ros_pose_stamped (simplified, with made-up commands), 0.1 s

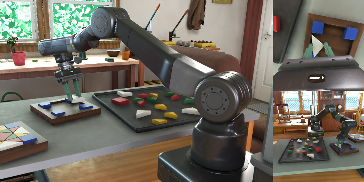R 707 205 925, -29 -15 -95, -46 89 0, 40. Base. Camera -445 548 1278, 84 -47 -26, -48 -87 2
pose: {position: {x: 0.7074, y: 0.2054, z: 0.9245}, orientation: {x: 0.234, y: -0.959, z: 0.037, w: 0.158}}
gripper: {position: 0.0402}
base: {forward: 0.0000, left: 0.0000, turn_left: 0.000}

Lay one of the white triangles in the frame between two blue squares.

pose: {position: {x: 0.7068, y: 0.2051, z: 0.9187}, orientation: {x: 0.233, y: -0.958, z: 0.037, w: 0.160}}
gripper: {position: 0.0351}
